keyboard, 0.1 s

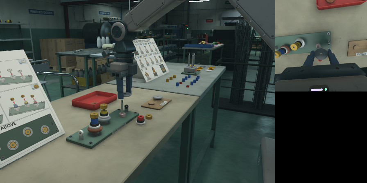R -47 228 770, 0 100 -1, 49 1 87, 45. Base. Camera 326, 0 27 96, 100 0 0

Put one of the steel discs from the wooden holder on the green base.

> a1 f1 s1 x10
